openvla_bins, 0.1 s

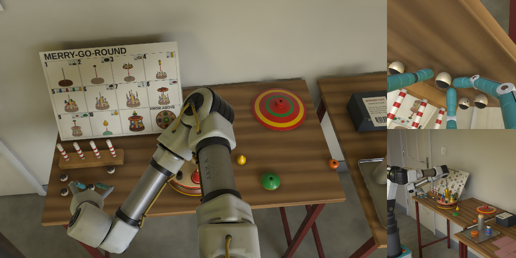R -327 183 1070, -31 -11 94, -92 29 -27, 24, tips 0 -37 200, 8 5 200, -8 5 200. Base. Camera 979, -4 -58 -81

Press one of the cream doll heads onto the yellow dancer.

129 128 123 128 128 128 52 128 128 128 128 128 128 128 128 128 128 128 128
